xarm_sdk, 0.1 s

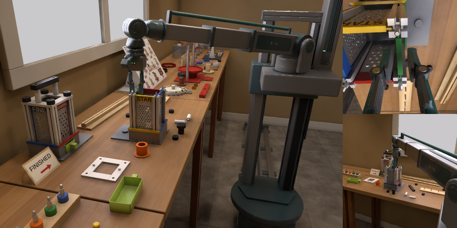R 594 -616 191, 0 0 -100, 2 -100 0, 22. Base. Camera 1564 -239 508, -90 -22 -37, -24 97 2
arm.set_servo_cartesian([594.5, -616.1, 191.1, 180.0, -0.3, 1.3])
arm.set_gripper_position(194)
base.move(0.0, 0.0, 0.0)

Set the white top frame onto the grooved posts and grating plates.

arm.set_servo_cartesian([598.9, -616.2, 219.2, 180.0, -0.3, 1.3])
arm.set_gripper_position(371)
